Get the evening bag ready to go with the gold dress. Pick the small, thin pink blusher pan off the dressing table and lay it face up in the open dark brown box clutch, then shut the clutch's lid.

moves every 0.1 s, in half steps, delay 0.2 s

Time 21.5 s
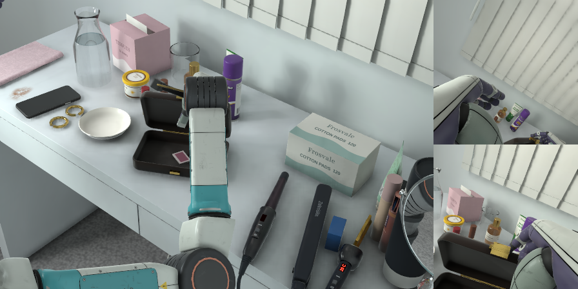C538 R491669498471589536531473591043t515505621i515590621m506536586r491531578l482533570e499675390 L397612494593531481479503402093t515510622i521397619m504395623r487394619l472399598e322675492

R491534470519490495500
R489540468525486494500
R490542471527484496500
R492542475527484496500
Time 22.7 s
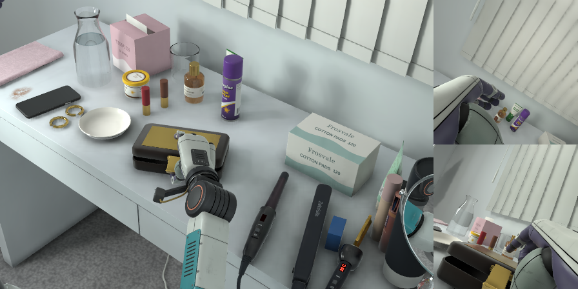C538 R485690485465566567504430571043t515505621i515590621m506536586r491531578l482533570e493699360 L397612494593531481479503402093t515510622i521397619m504395623r487394619l472399598e322675492

R495496468
R495484471t501500500
R498474483
R498474499
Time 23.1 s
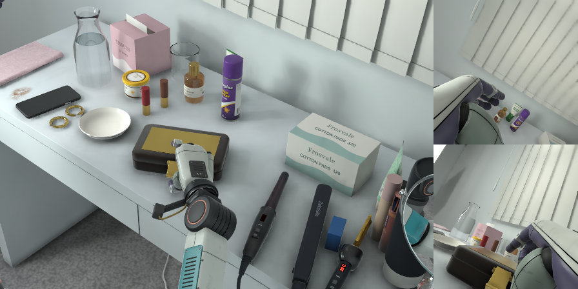C538 R484690480464562570503426567043t514505621i515590621m506536586r491531578l482533570e490703355 L397612493593531481479503402093t515510622i521397619m504395623r487394619l472399598e322675492

R500484510e511488512
R502500517
R503514515
R501520511t497501500
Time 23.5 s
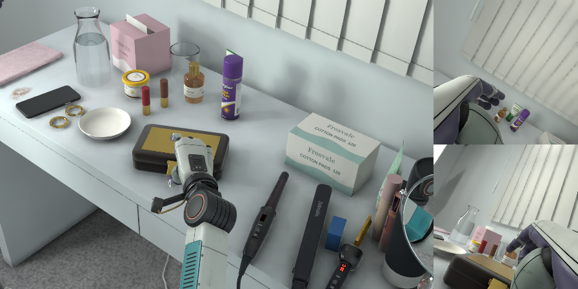C538 R484687480464562570503426567044t515505621i515590621m506536586r491531578l482533570e492700354 L397612494593531481479503402093t515510622i521397619m504395623r487394619l472399598e322675492

R501520511
R501516511t500501500
R501508508t500501500
R501502506t502500500
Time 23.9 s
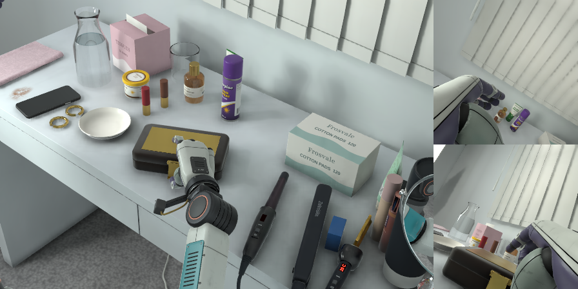C538 R485691483464562570503426567043t513505621i515590621m506536586r491531578l482533570e490702357 L397612493593532481479503402093t515510622i521397619m504395623r487394619l472399598e322675492

R500500503
hold
hold
R501484483503498500500t500498501i500502500
R503468464506496499500
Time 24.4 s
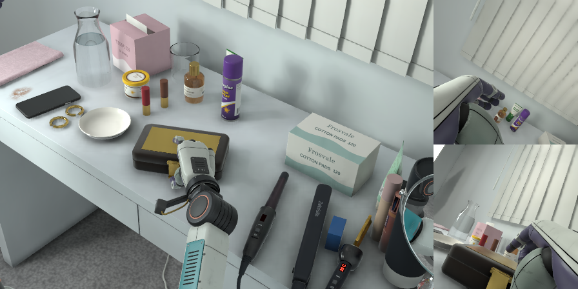C538 R485692484464562570503426567043t515505621i515590621m506536586r491531578l482533570e490703358 L397612494593531481479503402093t515510622i521397619m504395623r487394619l472399598e322675492

R512444453506494499500t500495501i500505500
R519426454504494501500t500499500i500501500
R527414460504494501500t500497500i500503500
R527416466504494501500t500494500i500504499
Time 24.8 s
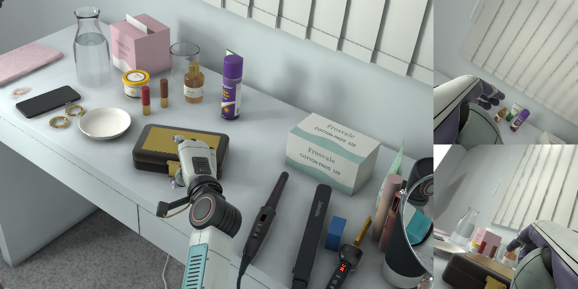C538 R486685477462560571501424565047t515503622i515593621m506536586r491531578l482533570e491701353 L397612493593531481479503402093t515510622i521397619m504395623r487394619l472399598e322675492

R523432475504496501500t500491500i501508498
R515450484t500490500i501508498e517476495
R509474492
R502490497i500503499
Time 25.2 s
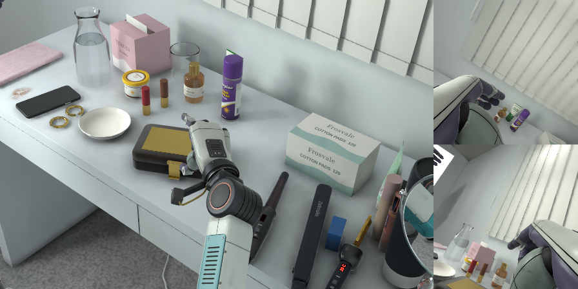C538 R491668470459557571499422562056t515497622i515598620m506536586r491531578l482533570e496695350 L397612493593531481479503402093t515510622i521397619m504395623r487394619l472399598e322675492

hold
hold
hold
hold
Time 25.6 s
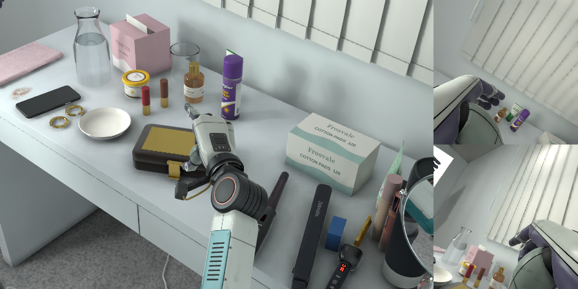C538 R492664469459557571499422562065t515490622i516603619m506536586r491531578l482533570e498692350 L397612494593531481479503402093t515510622i521397619m504395623r487394619l472399598e322675492

hold
hold
hold
hold
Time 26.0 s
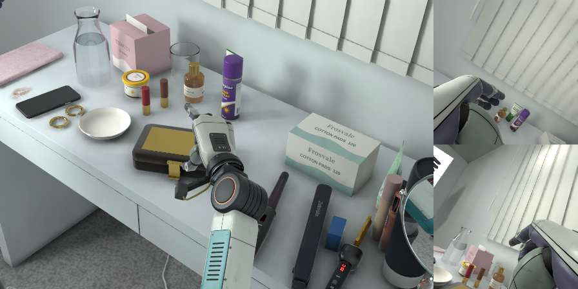C538 R492664469459557571499422562065t515490622i516603619m506536586r491531578l482533570e497692350 L397612494593531481479503402093t515510622i521397619m504395623r487394619l472399598e322675492

hold
hold
hold
hold
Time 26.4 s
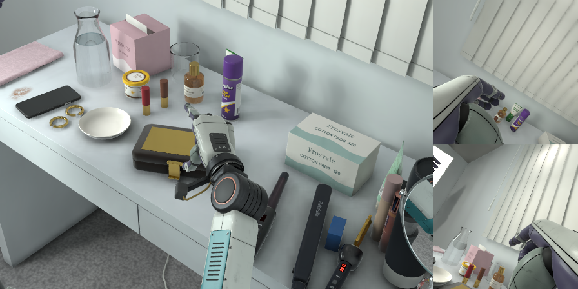C538 R492664469459557571499422562065t515490622i516603619m506536586r491531578l482533570e497692350 L397612494593531481479503402093t515510622i521397619m504395623r487394619l472399598e322675492

done
